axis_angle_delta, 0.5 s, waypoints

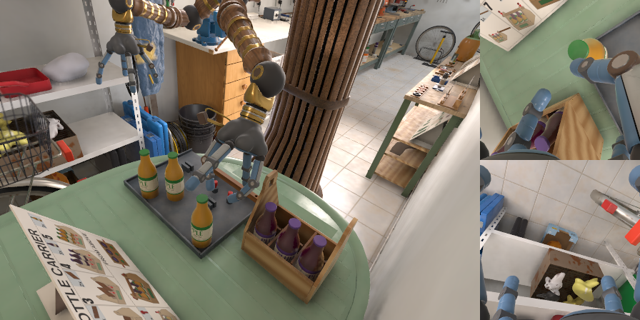R 694 -332 942, 8 6 -100, 98 -21 7, 195, tips 0 -110 179, 109 0 179, 0 109 179, -109 0 179. L 741 396 934, 54 19 -82, 32 -95 0, 42, tips 0 31 179, 146 0 158, 0 -31 179, -144 0 159. Base. Camera 1031 762 1384, -54 -59 -60, -78 62 10

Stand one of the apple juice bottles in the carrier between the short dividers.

right position: 0.0 0.0 0.0; rotation: -0.73 -0.68 0.01 0.1
left position: 2.4 -3.1 -0.8; rotation: 0.00 -0.01 -1.00 9.5; gripper: 4.2; thumb: 0.0 -0.1 0.0; index: 0.0 0.0 0.0; middle: 0.0 -0.1 -0.1; ring: -0.3 0.0 -0.2
base: 0.0 0.0 0.0
